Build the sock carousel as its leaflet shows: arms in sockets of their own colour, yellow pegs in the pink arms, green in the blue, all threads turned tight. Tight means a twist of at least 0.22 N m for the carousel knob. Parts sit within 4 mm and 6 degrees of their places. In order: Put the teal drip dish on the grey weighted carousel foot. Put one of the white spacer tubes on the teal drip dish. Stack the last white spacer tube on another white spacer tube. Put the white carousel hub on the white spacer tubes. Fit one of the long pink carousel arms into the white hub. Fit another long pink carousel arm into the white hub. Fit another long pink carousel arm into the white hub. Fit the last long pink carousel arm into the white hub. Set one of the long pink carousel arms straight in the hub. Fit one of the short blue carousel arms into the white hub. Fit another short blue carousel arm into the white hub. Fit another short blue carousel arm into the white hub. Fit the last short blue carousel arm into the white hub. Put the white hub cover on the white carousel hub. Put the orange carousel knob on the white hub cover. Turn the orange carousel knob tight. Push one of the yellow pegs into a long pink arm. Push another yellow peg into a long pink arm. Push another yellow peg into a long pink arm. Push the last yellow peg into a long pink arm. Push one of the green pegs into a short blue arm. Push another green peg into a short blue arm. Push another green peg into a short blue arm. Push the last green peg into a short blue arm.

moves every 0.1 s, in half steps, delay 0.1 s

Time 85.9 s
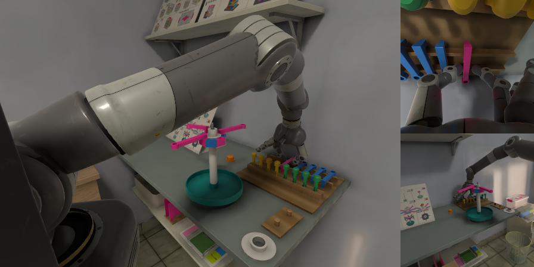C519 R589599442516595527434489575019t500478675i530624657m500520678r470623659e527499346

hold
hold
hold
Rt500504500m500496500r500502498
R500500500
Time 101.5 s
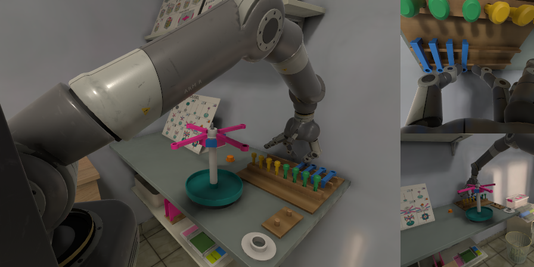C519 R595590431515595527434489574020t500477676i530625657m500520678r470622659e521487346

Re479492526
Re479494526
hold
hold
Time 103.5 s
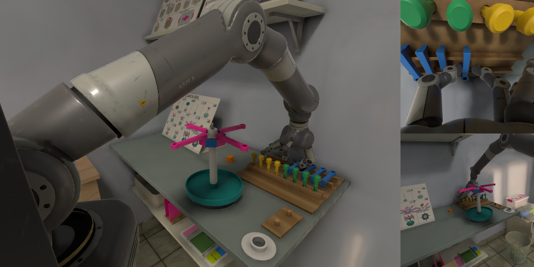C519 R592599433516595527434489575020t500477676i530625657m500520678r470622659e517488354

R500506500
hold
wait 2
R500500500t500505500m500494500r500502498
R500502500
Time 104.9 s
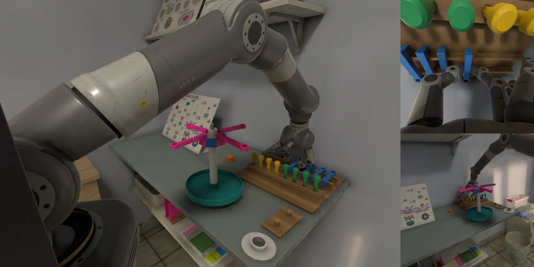C519 R592598433516595527434489575007t500483675i530618663m500513678r470612667e517488354

R490444500500502498500i500492505
R478432498502506496500i500492505r500499500
R462418497506508494500i500492505r500501499
R450410493506510492500i500492505
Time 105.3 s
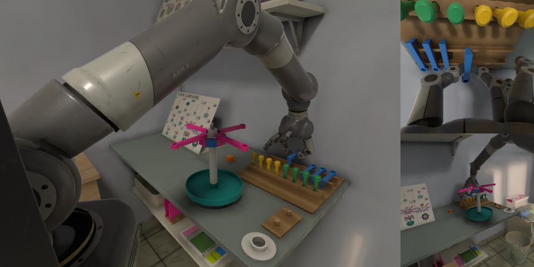C519 R590587433518594528436490576007t500483675i530607670m500513678r470605672e512480353

R440404487506508490500
R432402482506506492500
R427404476506502494500
R425408472504498494500
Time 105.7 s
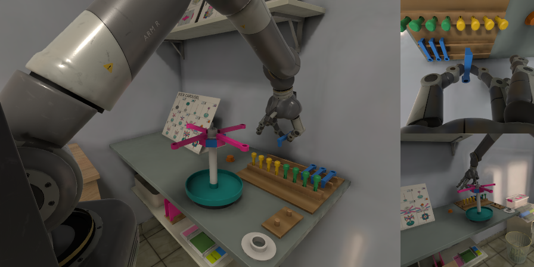C519 R577566431526591532440490579007t500483675i530600674m500513678r470603673e497460345

R421414472502492496500
R415418474500484498500
R411426476498474502500
R406436480494464504500
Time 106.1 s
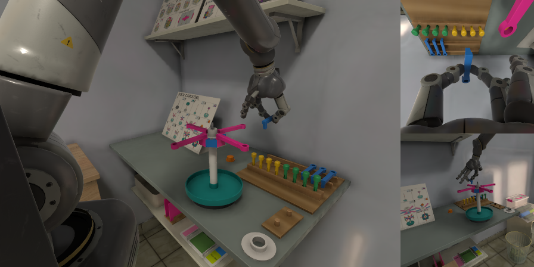C519 R560546425528589536434490575007t500483675i530600675m500513678r470603673e480445332

R398452484490456508500
R394468490488448510500
R392492498488444510500
R394516504486446508500
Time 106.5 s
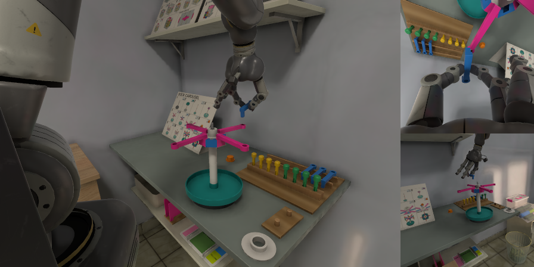C519 R537535421513592538414491551007t500483675i530600675m500513678r470603673e470439322

R408534506488454506500
R426544506492464504500
R450540503494476504500
R470526501496486502500
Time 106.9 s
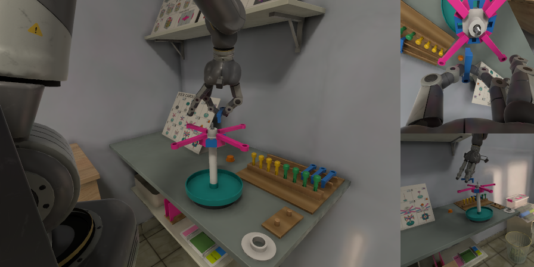C519 R516541422497595532402491519007t500483675i530600675m500513678r470603673e468438323

R486512500
hold
hold
R502500500
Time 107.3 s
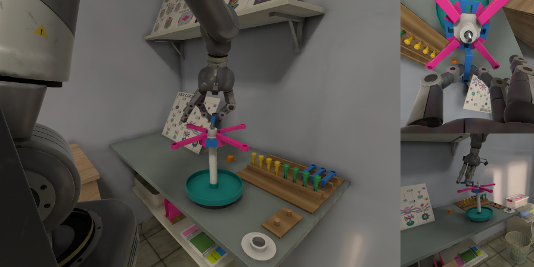C519 R512545422495595531401490513007t500483675i530600675m500513678r470603673e469439324

hold
R502504500
R502508500
R502512498500500502500
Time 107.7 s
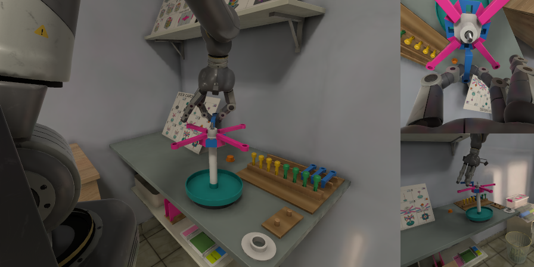C519 R512545422495595531401490513007t500483675i530600675m500513678r470603673e469439324

R500514498
R500516500
R500518500
R500520500
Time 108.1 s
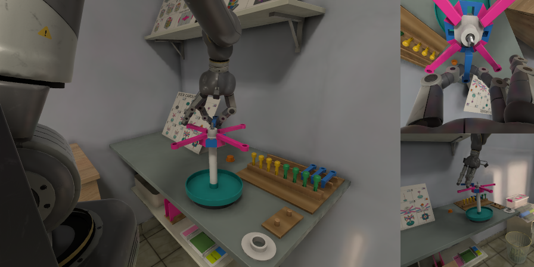C519 R512548422494595531401489513007t500483675i530600675m500513678r470603673e471439325

R500520500
R500516500
R500512500
hold
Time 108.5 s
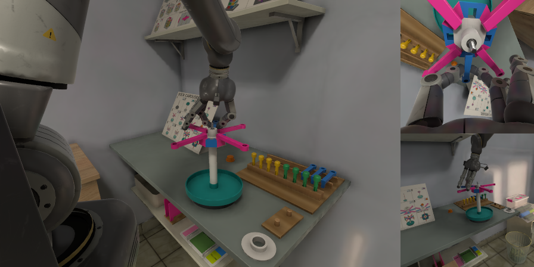C519 R512552422494595530401489513007t500483675i530600675m500513678r470603673e472440326

R500502500
hold
hold
R500502500t500513494m500479490r500503499
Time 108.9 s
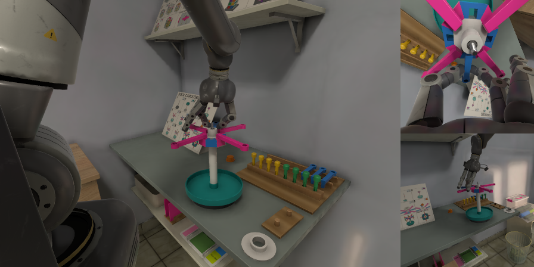C519 R512553422494595531401489513007t500483675i530600675m500513678r470603673e473440326

Rt500499500m500499500r500501500
Rt500499500m500501500
Rt500498500m500502500
R500498500t500497500m500503500
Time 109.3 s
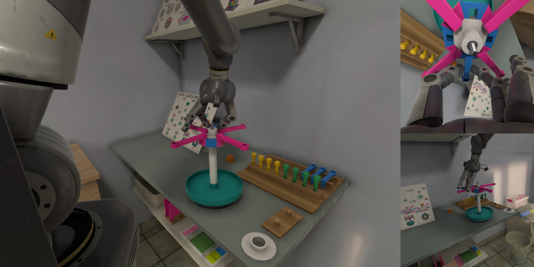C519 R512553422494595531401489513011t500481675i530600675m500516679r470603673e473440326

R500494500t500497500i500502499m500503500r500502499
R500490500t500497500i500503498m500504500r500503498
R500484500t500499500i500513492r500509494
R506472500502502500500i500515491r500509494
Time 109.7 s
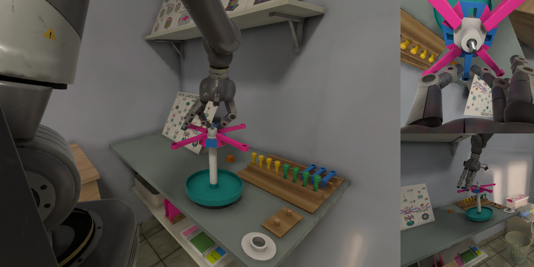C519 R512552422494595531401489513018t500478675i530602673m500519678r470605673e472440326

R514460502502506500500i500515490r500510493
R534450503504516498500i500509492r500508494
R554450507506526498500t500499500i500508493r500506495
R576462510510540498500i500505496r500505495
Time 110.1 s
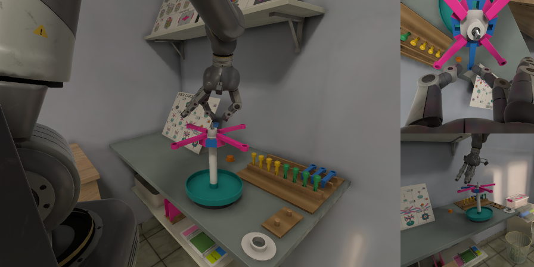C519 R518542422498594533403490522019t500478676i530617663m500521678r470616665e470439324

R594478512512550496500r500505496
R600500514510552494500i500505496
R602518514508552494500i500504496
R600536514508548494500r500505495
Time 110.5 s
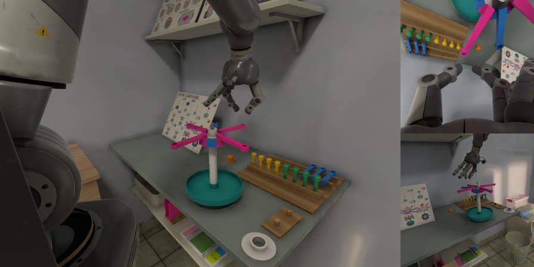C519 R539539425514591538417490555020t500477676i530622659m500521678r470620662e472440325

R598550512506540494500i500503497r500504496
R594560508502532496500i500504496r500505496
R590568508498524500500r500503497
R588574506498516502500i500505496r500504496
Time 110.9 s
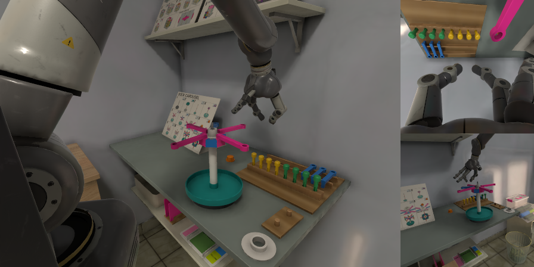C519 R561550427526590534436489576020t500477676i530622660m500521678r470622659e481446335

R586578502498510502500i500503497r500502498
R582580498496502504500
R580582496496496506500
R578586494496494506500
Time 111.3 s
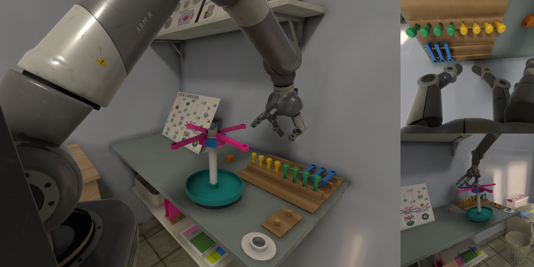C519 R580567427524592530441490580020t500477676i530624657m500521678r470625657e496459345

R576586492496492506500
R566578493496490506500
R556566491496490504500
R538546491498492502500
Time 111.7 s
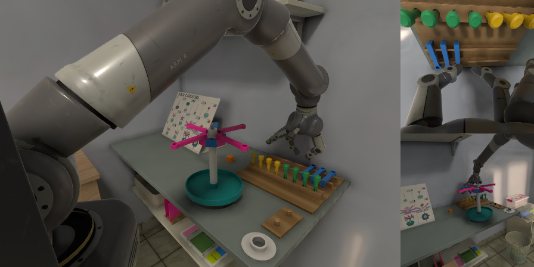C519 R596585425517595527437489577020t500477676i530624657m500521678r470625657e513477348

R522528496
R510514498
hold
hold
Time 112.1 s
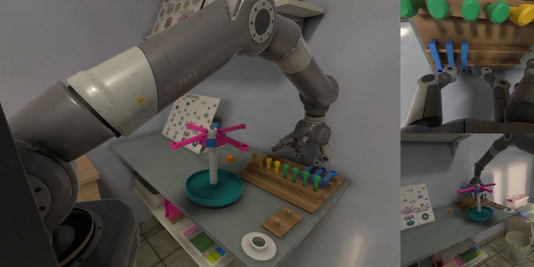C519 R600591424515595527435489575020t500477676i530624657m500521678r470625657e519485349

hold
R500508498500498500500
R500518498
R500524500
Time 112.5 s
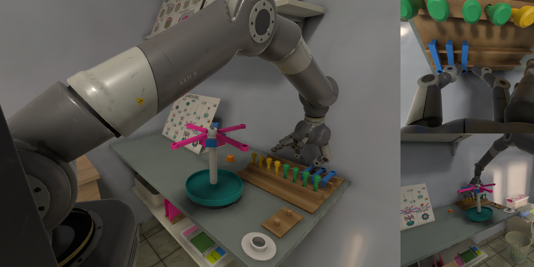C519 R600592424515595527434489574020t500477676i530624657m500521678r470625657e519486349

R498522500
R496512502
R496504506
R492500512
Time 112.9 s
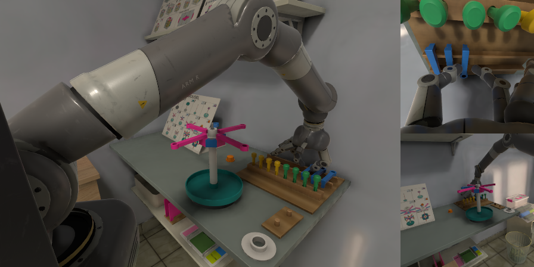C519 R600596424515595527434489574020t500477676i530624657m500521678r470625657e520488349

R488500514
R490500508
R496502502
R502508498
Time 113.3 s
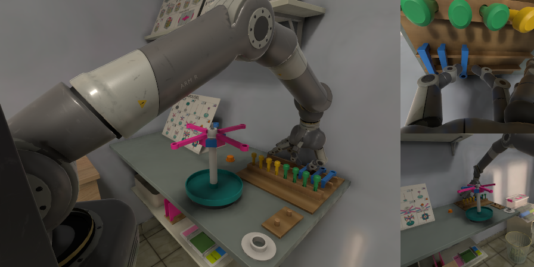C519 R598596427515595527434489574020t500477676i530624657m500521678r470625657e519488351

R502514498
R502516498
R500512500
R500506500
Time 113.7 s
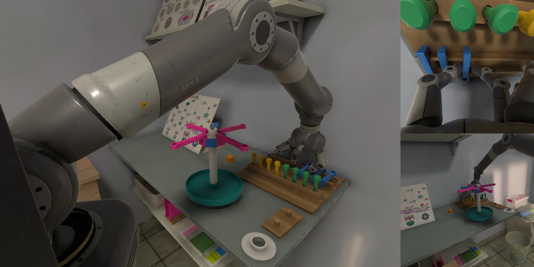C519 R598599426515595527434489574020t500477676i530624657m500521678r470625657e520489351

hold
hold
Rt500503500m500495499
R500500500t500504500m500494499
Rm500494500
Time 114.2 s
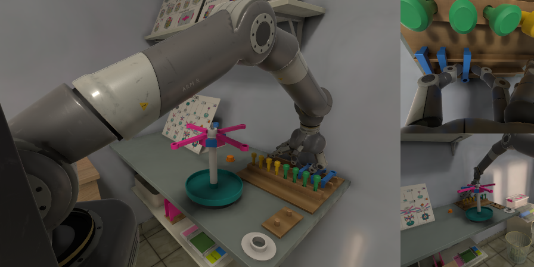C519 R598600426515595527434489574017t500478676i530624657m500518678r470625657e520489351

Rt500504500m500495500
R500498500t500501500m500501500
R500496500t500509497i500497503m500486494r500497503
R500492500t500518492i500493506m500471485r500493506
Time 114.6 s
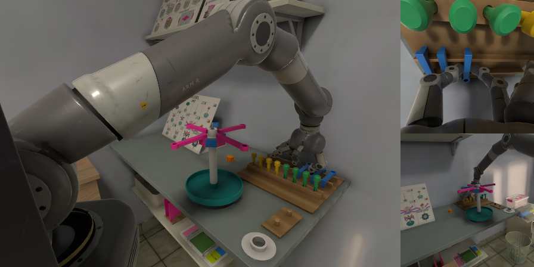C519 R598599426515595527434489574010t500481676i530624657m500515678r470624657e520489351

R500484500t500525487i500493506m500462477r500493506
R498474500i500492506m500463478r500492506
R498462498t500525488i500492506r500492506
R492444498500506498500i500492506r500492506
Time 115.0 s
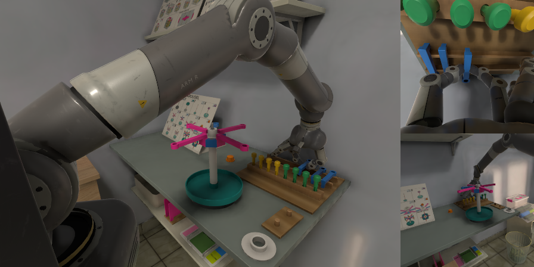C519 R598595426515595527434489574007t500483675i530616664m500513677r470616664e519488350

R482430496502512498500i500492505r500492505
R462418493502522498500i500492505r500492505
R448412485502532496500i500492505r500492505
R432412480502538494500i500492505r500492505
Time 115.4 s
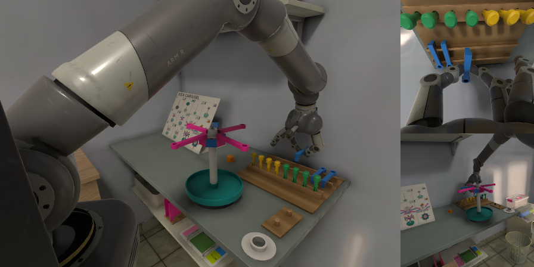C519 R593579425521594527444489582007t500483675i530606671m500513677r470606671e512475349

R421416472502540494500
R415420466500540496500
R411424462500540498500
R409426462498538500500
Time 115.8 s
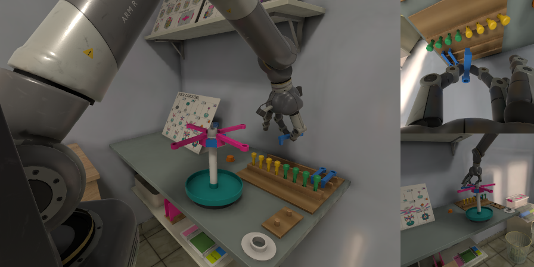C519 R575560418532592521471489595007t500483675i530599675m500513677r470599675e489455346

R407428462498536502500
R405434464496532504500
R403442466496528506500
R399460468496524508500
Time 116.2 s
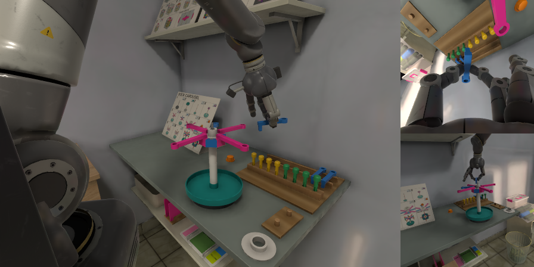C519 R554545410536593513496488599007t500483675i530599675m500513677r470599675e468443338

R395478468498520508500
R403498472498514508500
R417512478498510506500
R444518485498508504500
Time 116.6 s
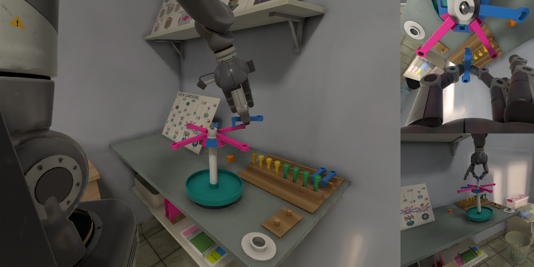C519 R532542404532594508510488599007t500483675i530599675m500513677r470599675e457437326

R466516491498504504500
R484510496
hold
hold
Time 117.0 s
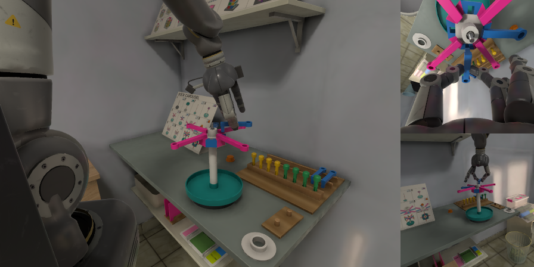C519 R526544402531595507513489599007t500483675i530599675m500513677r470599675e455436323

hold
R500500500498500500500
R500502500
R500506502498502502500
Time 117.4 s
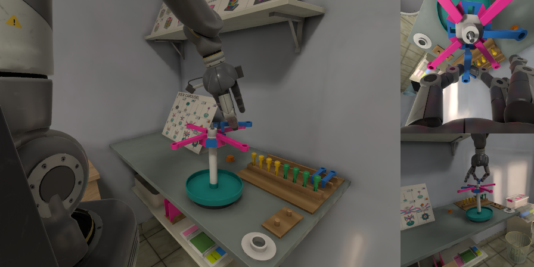C519 R526544402531595506513489599007t500483675i530599675m500513677r470599675e455436323

R500508502498502502500
R500508504
R500508502498502500500
R500512502
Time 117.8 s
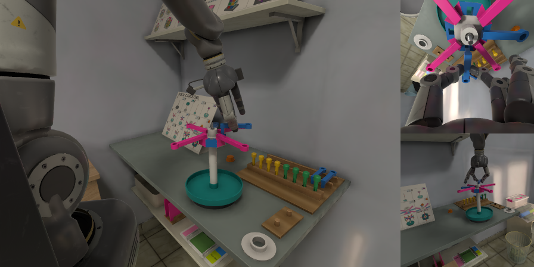C519 R526546403530595505514491599007t500483675i530599675m500513677r470599675e456437325

R500516502
R500520500
R500522498
R500520498
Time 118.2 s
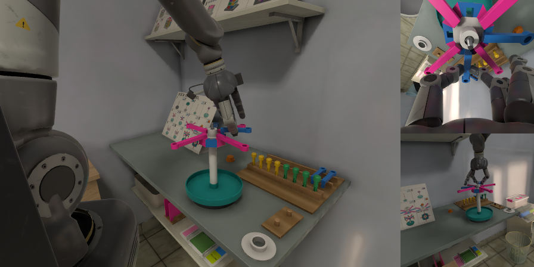C519 R526550403530595504515491599007t500483675i530599675m500513677r470599675e457437327

R500514500
R500506500
hold
hold
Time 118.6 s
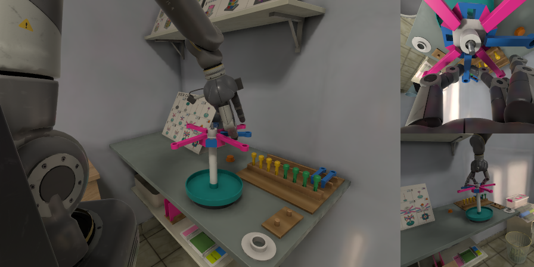C519 R526553403530595504515491599007t500483675i530599675m500513677r470599675e457438329

R500500500t500519491m500471485
R500502500t500507498m500490496
Rt500499500m500501500
R500498500t500498500m500502500
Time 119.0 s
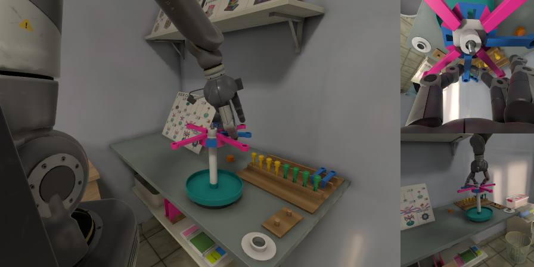C519 R526553403530595504515491599009t500482675i530599675m500514677r470599675e457438329

Rt500497500m500502500
R500496500
R500490500
R500484500i500502499m500501500r500502499
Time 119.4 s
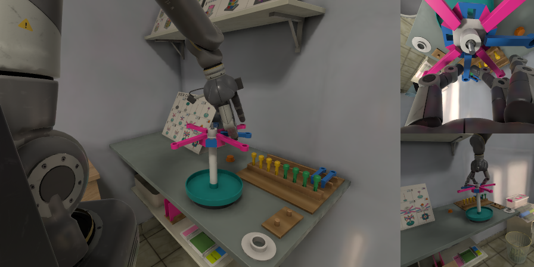C519 R526552403530595504515491599014t500479675i530599675m500517677r470599675e457438329

R506472500500498500500i500513492m500503500r500513492
R518462500t500499500i500515491r500515491
R540462497500494500500i500514491m500503500r500514491
R562468499500490498500i500511492r500511492
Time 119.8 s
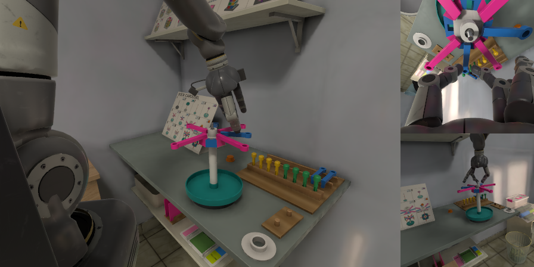C519 R529545402530595505513491599017t500479675i530612667m500519678r470612667e457437326

R584484502498486498500t500499501i500510492
R600504506500482496500i500505495r500505496
R604526512502478496500i500505496r500505496
R602542514502476498500i500505496r500505496
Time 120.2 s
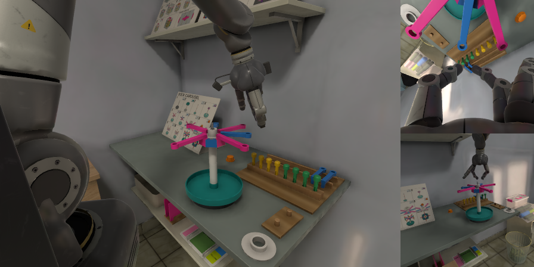C519 R548544403531595508501492600019t500477676i530619662m500520678r470620661e462439331

R596556520502474498500i500503497r500504496
R595566522502472498500i500503497
R589570524502472498500i500502498
R587572524502470500500
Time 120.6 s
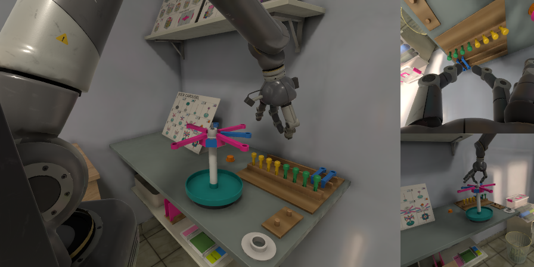C519 R570556408529595514480492598020t500477676i530623658m500520678r470624657e477447341

R587574524502466500500
R587576524504466502500
R583578522504464502500
R581578522502464500500
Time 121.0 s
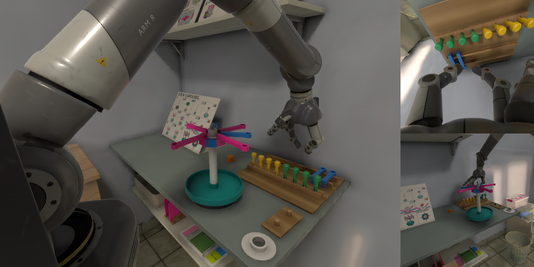C519 R589573413523595521457491590020t500477676i530624657m500520678r470625657e498462347

R570572520502468500500
R556562517502472500500
R538546511504480500500
R522530508504488500500
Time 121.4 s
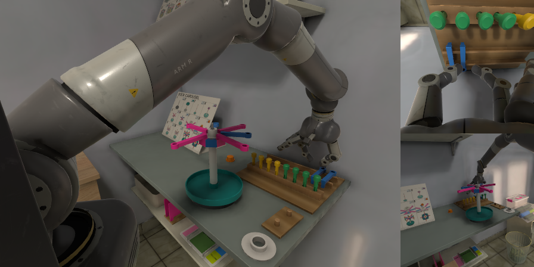C519 R603588417516595525437490577020t500477676i530624657m500520678r470625657e517481347

R510514504
hold
hold
hold
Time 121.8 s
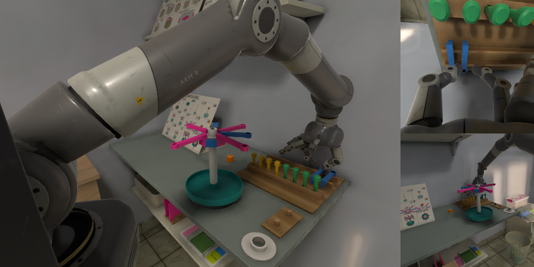C519 R605591417515595527434489575020t500477676i530624657m500520678r470625657e520486347

R500510500
R500520500500500498500
R500524500
R500522502
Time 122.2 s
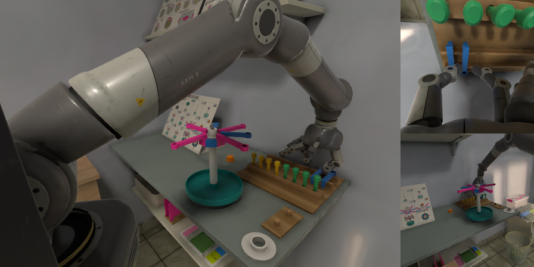C519 R606594417516595527434490575020t500477676i530624657m500520678r470625657e521487347

R498514504
R494504506
R490500510
R488500512
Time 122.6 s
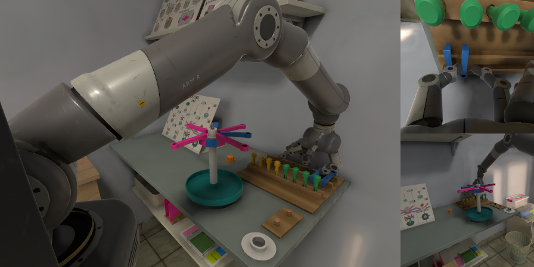C519 R605596418516595527434490575020t500477676i530624657m500520678r470625657e521488348

R492502510
R496502504
R500508498
R502514496
